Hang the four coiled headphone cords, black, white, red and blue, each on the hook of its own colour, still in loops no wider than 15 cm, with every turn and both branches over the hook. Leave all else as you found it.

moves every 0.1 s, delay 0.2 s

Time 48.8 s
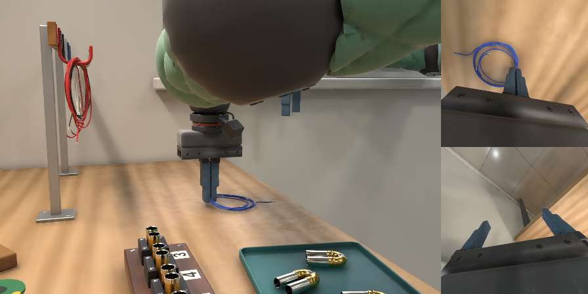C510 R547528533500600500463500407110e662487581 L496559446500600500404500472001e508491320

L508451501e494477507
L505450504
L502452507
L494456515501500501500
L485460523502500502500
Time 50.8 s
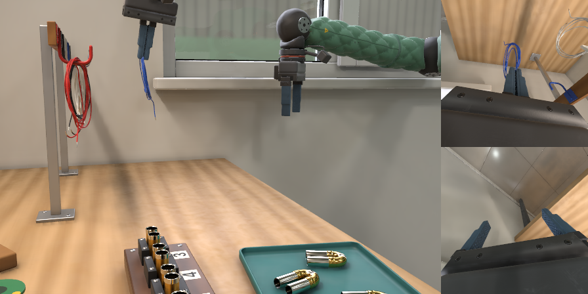C510 R547528533500600500463500407110e662487581 L455493501480597515406485470001e506456372

L470491494e508494523
L477494492e507498519
L486496494e506501519
L493496497
hold
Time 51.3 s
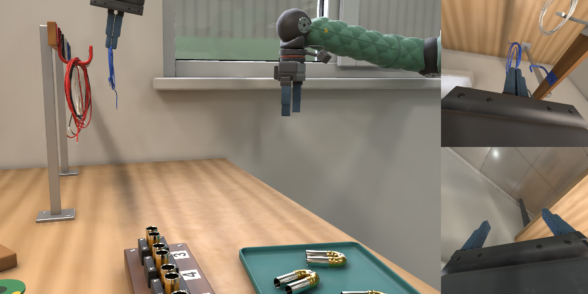C510 R547528533500600500463500407110e662488582 L438488502479596516406484470001e509451381

hold
hold
hold
hold
L502498498
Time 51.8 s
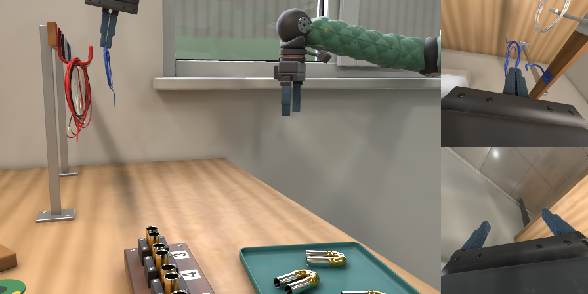C510 R547527533500600500463500407110e662487582 L436488502478596516406484470001e509451381

hold
hold
L501498498
hold
hold
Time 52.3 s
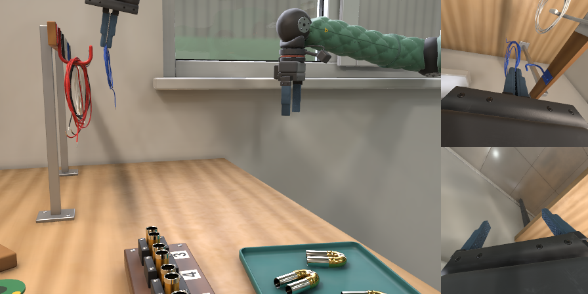C510 R547527533500600500463500407110e662487581 L436488502478596516406484470001e509451381

hold
hold
hold
hold
L493498496
L484498493
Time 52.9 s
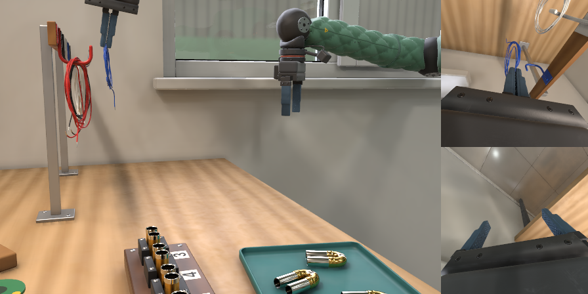C510 R547527533500600500463500407110e662487582 L436488502478596516406484470001e509451381

L478499491
L477500490
L479503490501500501500
L484506490
L492512491
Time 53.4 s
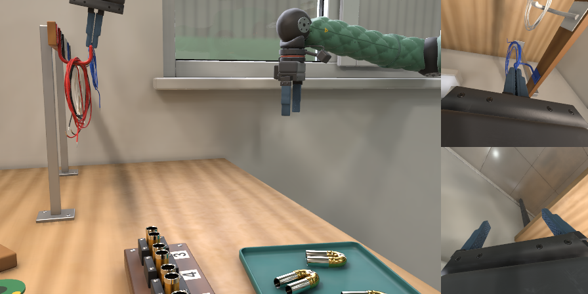C510 R547528533500600500463500407110e662487581 L427488499478596516406484470001e510451384

L499515492
L502515494
L502512495500500500515
hold
L502500498
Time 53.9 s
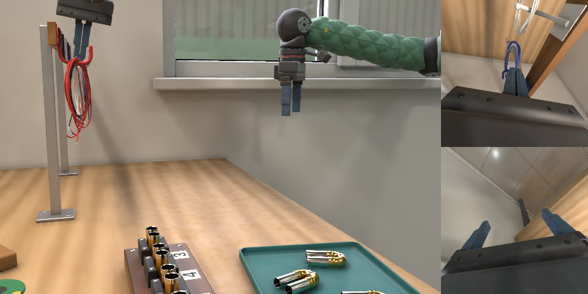C510 R547527533500600500463500407110e662487582 L423495496478596517406483470001e509455382

hold
hold
L501498498
hold
hold
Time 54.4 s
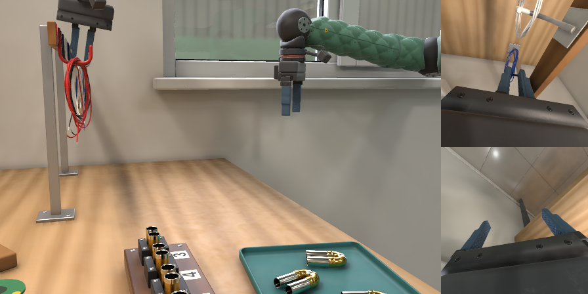C510 R547527533500600500463500407110e662487582 L423497495478596517406483470016e509456382

hold
hold
hold
L502497498
Re494503498 L503489498e505494516
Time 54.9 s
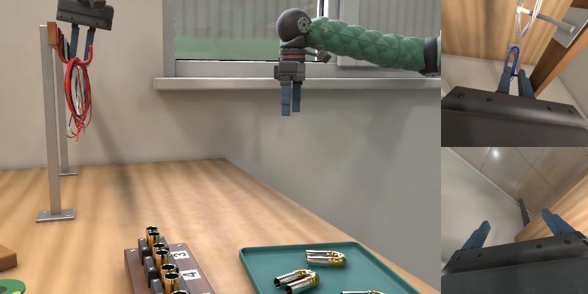C510 R547527533500600500463500407110e662487582 L423497495478596517406483470016e509456382

L505479497
L511472498
L519475500
L531483506
L541493510499500500540
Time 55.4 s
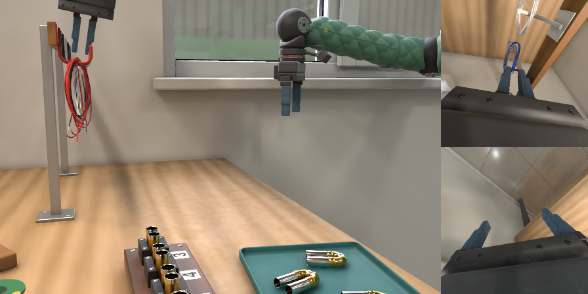C510 R547527533500600500463500407110e663487582 L425490495477596517406483470016e508452380

L548499513500500500540e500504504
L548500513500500500540
L543500511500500500538
L535499509
L524499506
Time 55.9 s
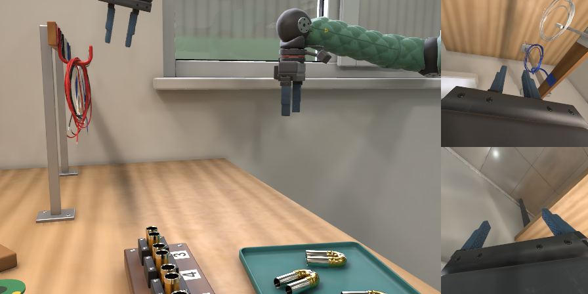C510 R547528533500600500463500407110e662488581 L446486501477596516406482470044e507451375

L516499503
L508499500
hold
hold
hold
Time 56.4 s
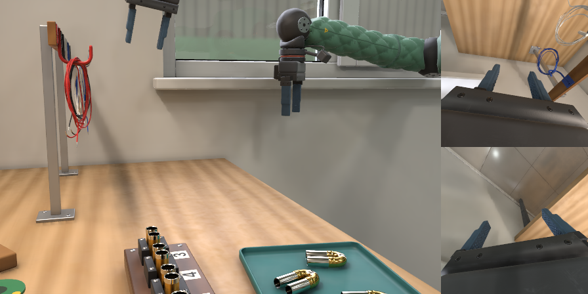C510 R547527533500600500463500407110e662487581 L457487504477596516406482470060e507452374

hold
hold
L501498499
hold
hold
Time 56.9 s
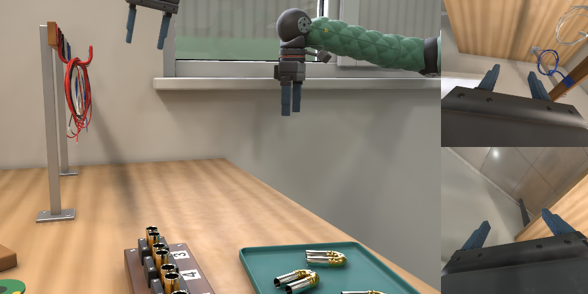C510 R547527533500600500463500407110e662487582 L457487504477596516406483470060e507452374

hold
hold
hold
hold
hold
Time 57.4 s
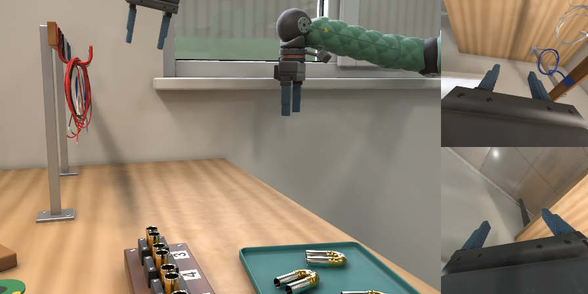C510 R547527533500600500463500407110e662487582 L457487504477596516406483470060e507452374

hold
hold
hold
hold
hold
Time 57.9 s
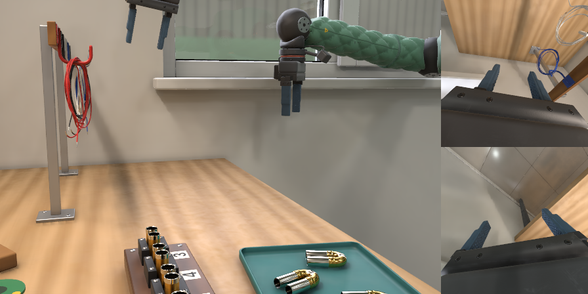C510 R547527533500600500463500407110e662487582 L457487504477596516406483470060e507452374

done
